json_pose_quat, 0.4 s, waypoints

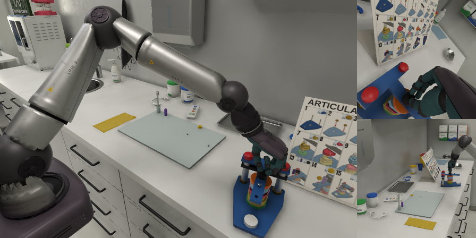R 495 -378 147, -1 1 -100, 44 -90 -1, 3, tips 15 38 124, 24 56 125, 6 56 125, -10 40 66, -21 39 59. Base. Camera -4 -484 549, 68 56 -48, 63 -77 -1
{"arm": {"position": [0.495, -0.378, 0.147], "rotation": [0.005, -0.974, -0.227, 0.002], "gripper": 0.003, "thumb": [0.015, 0.038, 0.124], "index": [0.024, 0.056, 0.125], "middle": [0.006, 0.056, 0.125], "ring": [-0.010, 0.040, 0.066], "little": [-0.021, 0.039, 0.059]}, "base": [0.000, 0.000, 0.000]}

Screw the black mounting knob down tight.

{"arm": {"position": [0.496, -0.378, 0.140], "rotation": [-0.001, -0.979, -0.206, 0.002], "gripper": 0.004, "thumb": [0.015, 0.037, 0.124], "middle": [0.007, 0.056, 0.126]}}
